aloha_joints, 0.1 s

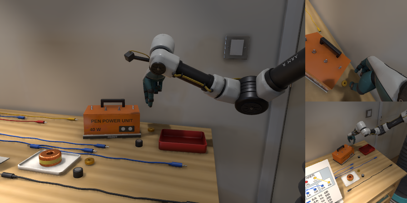R joints 21 46 98 9 -104 71, 438 -564 938, 1 0 -100, 20 -98 0, 18, tips 15 24 125, 15 70 125, 6 43 74, -10 40 66, -21 39 60. Torso joints 322. Base. Camera 454 262 1138, -4 -97 -23, -100 3 3
[0.363, 0.797, 1.703, 0.160, -1.823, 1.248, 0.19, 0.015, 0.024, 0.125, 0.015, 0.070, 0.125, 0.006, 0.043, 0.074, -0.010, 0.040, 0.066, -0.021, 0.039, 0.060, 0.322, 0.000, 0.000, 0.000]

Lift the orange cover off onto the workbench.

[0.652, 0.631, 1.489, -0.064, -1.863, 1.080, 0.19, 0.015, 0.024, 0.125, 0.015, 0.070, 0.125, 0.006, 0.043, 0.074, -0.010, 0.040, 0.066, -0.021, 0.039, 0.059, 0.322, 0.000, 0.000, 0.000]
